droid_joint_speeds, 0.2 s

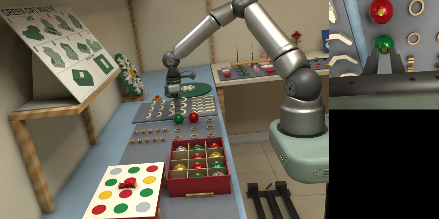R joints 64 40 48 102 -36 55 0, 495 -250 91, 0 0 -100, 1 100 0, 21. Torso joints 470. Base. Camera 384 972 551, 13 -93 -35, -99 -8 -14

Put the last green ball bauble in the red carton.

[-0.07, 0.07, -0.06, 0.00, -0.05, -0.07, 0.04, 0.81, 0.000, 0.000, 0.000, 0.00]
